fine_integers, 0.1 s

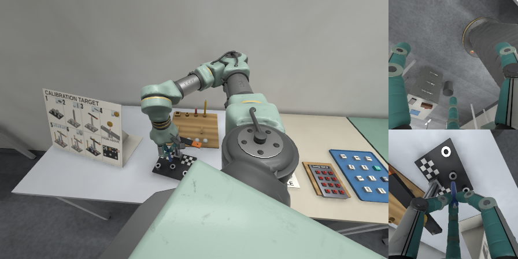R 318 -290 163, 0 0 -100, 69 72 0, 7, tips 0 -10 146, 12 7 146, -9 5 146. L 360 274 430, 0 0 -100, 0 -100 0, 142, tips 0 82 147, 71 -41 147, -71 -41 147. Base. Head -59 48. Camera 65 -68 645, 34 -57 -75, -86 -52 0
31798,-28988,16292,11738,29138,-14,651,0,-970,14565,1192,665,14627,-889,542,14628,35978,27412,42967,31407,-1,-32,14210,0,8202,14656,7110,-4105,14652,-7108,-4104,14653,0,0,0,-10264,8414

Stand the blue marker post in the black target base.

31282,-28933,13167,12123,28993,-17,0,0,-68,14139,-140,-72,13869,490,-98,13827,36005,27412,42960,31405,-6,-11,14210,0,8202,14656,7110,-4105,14652,-7108,-4104,14653,3,6,2,-10260,8414
